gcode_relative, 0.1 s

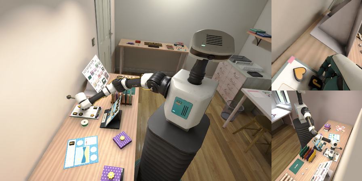R 138 -766 6, 5 -7 -100, -83 -56 0, 18, tips 17 24 106, 17 70 108, 6 44 74, -10 40 66, -22 39 60. Base. Camera 642 85 888, -68 -45 -59, -60 80 9

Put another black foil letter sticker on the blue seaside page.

G91 G1 X0.4 Y0.4 Z-0.5 A0.0 B0.0 C0.0 S18.6
